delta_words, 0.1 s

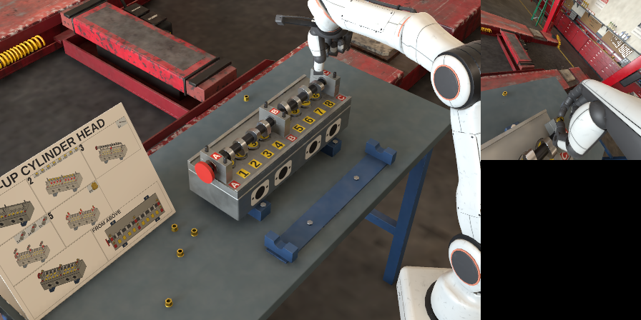R 204 991 1411, 0 100 0, 19 0 98, 1, tips 22 49 155, 27 80 158, 9 63 99, -14 58 88, -31 58 80. Base. Camera 1178, 0 68 73, 100 0 0

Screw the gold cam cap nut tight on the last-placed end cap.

R left 1 tipaway 0 close 1t504504499i499496499m500500499r500499500l501500500 B500500500
